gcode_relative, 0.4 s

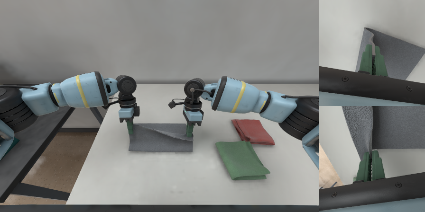R 446 -133 880, -42 1 -91, 91 1 -42, 4. L 456 128 888, -42 -1 -91, 91 3 -42, 3. Base. Head 0 46. Camera 192 0 1319, 70 0 -72, 0 -100 0

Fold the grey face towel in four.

T1 G91 G1 X20.0 Y0.3 Z-15.3 A0.1 B5.2 C-0.2 S3.4
T2 G91 G1 X22.1 Y-1.5 Z-19.5 A-0.6 B5.2 C0.3 S1.1
